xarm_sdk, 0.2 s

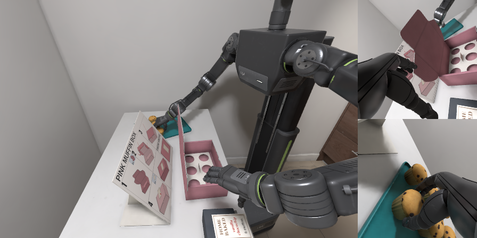R 530 -260 43, 17 -26 -95, 99 2 17, 50, tips 13 8 105, 19 71 106, 5 70 105, -8 33 50, -18 33 45. L 442 365 265, 10 -24 -97, -39 89 -26, 81, tips 13 10 103, 18 -89 104, 3 -90 105, -11 -90 102, -24 -88 86. Base. Camera 622 591 661, -22 -82 -54, -96 28 -4
right.set_servo_cartesian([529.6, -260.2, 43.4, 170.0, 15.0, 88.6])
right.set_gripper_position(524)
right.move_thumb(12.9, 8.4, 104.9)
right.move_index(19.4, 71.1, 105.7)
right.move_middle(5.4, 70.3, 105.1)
right.move_ring(-8.0, 33.3, 49.7)
right.move_little(-17.8, 33.2, 45.0)
left.set_servo_cartesian([442.2, 364.7, 264.7, -165.0, 0.0, -156.4])
left.set_gripper_position(850)
left.move_thumb(12.6, 10.4, 103.3)
left.move_index(17.7, -89.0, 104.3)
left.move_middle(3.3, -89.5, 105.2)
left.move_ring(-11.0, -90.4, 102.3)
left.move_little(-23.5, -87.9, 85.7)
base.move(0.0, 0.0, 0.0)

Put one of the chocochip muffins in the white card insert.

right.set_servo_cartesian([529.6, -260.2, 43.5, 170.0, 15.0, 88.6])
right.set_gripper_position(359)
right.move_thumb(12.9, 14.6, 104.7)
right.move_index(19.4, 68.0, 104.7)
right.move_middle(5.4, 65.3, 104.1)
right.move_ring(-8.0, 34.3, 48.7)
right.move_little(-17.8, 34.2, 43.9)
left.set_servo_cartesian([442.3, 364.7, 264.7, -165.0, 0.1, -156.4])
left.move_ring(-10.5, -90.1, 102.1)
left.move_little(-23.7, -87.9, 85.7)
base.move(0.0, 0.1, 0.0)
